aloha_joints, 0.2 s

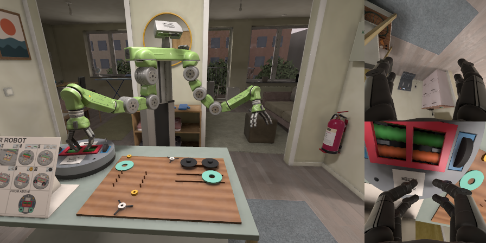R joints 76 -2 83 35 120 152 -23, 196 -636 129, 7 -3 -100, 43 90 0, 29, tips 19 -23 147, 18 23 146, -18 23 146, -18 -23 147. L joints 37 25 10 89 150 137 -8, 550 454 72, 41 -14 -90, 32 95 0, 126, tips 18 74 147, 18 -74 147, -18 -74 147, -18 74 147. Torso joints 640. Base. Camera 1105 -776 506, -72 62 -31, 65 76 -1
[0.647, 0.432, 0.178, 1.551, 2.611, 2.397, -0.148, 1.00, 0.018, 0.074, 0.147, 0.018, -0.074, 0.147, -0.018, -0.074, 0.147, -0.018, 0.074, 0.147, 1.332, -0.042, 1.453, 0.618, 2.098, 2.650, -0.398, 0.23, 0.019, -0.023, 0.147, 0.018, 0.023, 0.146, -0.018, 0.023, 0.146, -0.018, -0.023, 0.147, 0.640, 0.000, 0.000, 0.000]

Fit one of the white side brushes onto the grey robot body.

[0.648, 0.433, 0.180, 1.551, 2.609, 2.401, -0.151, 1.00, 0.018, 0.074, 0.147, 0.018, -0.074, 0.147, -0.018, -0.074, 0.147, -0.018, 0.074, 0.147, 1.227, -0.079, 1.449, 0.681, 2.130, 2.643, -0.329, 0.23, 0.019, -0.022, 0.146, 0.018, 0.023, 0.146, -0.018, 0.023, 0.146, -0.018, -0.023, 0.147, 0.639, 0.000, 0.000, 0.000]
